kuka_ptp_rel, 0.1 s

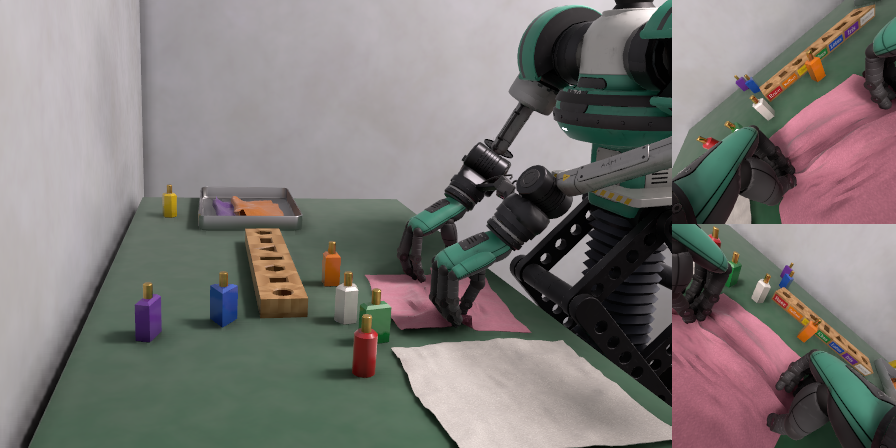R joints 26 18 -63 113 -4 -85 62, 382 41 16, 1 5 -100, 100 8 1, 34, tips 14 15 125, 21 60 126, 4 66 126, -13 63 122, -28 65 109. L joints 75 74 -108 125 22 -43 78, 406 223 16, 0 -7 -100, -99 11 -1, 0, tips 16 -33 124, 21 -46 124, 4 -44 122, -13 -47 122, -28 -49 109. Torso joints 289. Base. Camera 765 1078 370, -19 -95 -24, -98 19 5

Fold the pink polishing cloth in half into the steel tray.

R: GRIP(15.4)
R: SET_index({index_x 0.0, index_y -2.8, index_z 0.0})
R: SET_middle({middle_x 0.0, middle_y -1.7, middle_z 0.0})
R: SET_ring({ring_x 0.0, ring_y -1.6, ring_z 0.0})
R: SET_little({little_x -0.8, little_y -1.6, little_z 0.0})
